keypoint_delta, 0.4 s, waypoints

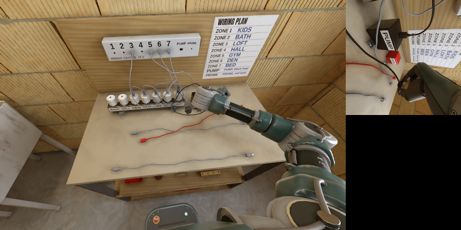R 255 480 429, 75 66 -7, 9 1 100, 2, tips 15 34 125, 16 58 126, 6 44 67, -10 40 59, -21 40 53. Base. Head -9 52. Camera 583, 0 79 61, 100 0 0

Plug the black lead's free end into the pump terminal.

R465455481500501562488501552t501508498i501492498m500501498r499503499l500501499 B500500500 E500500
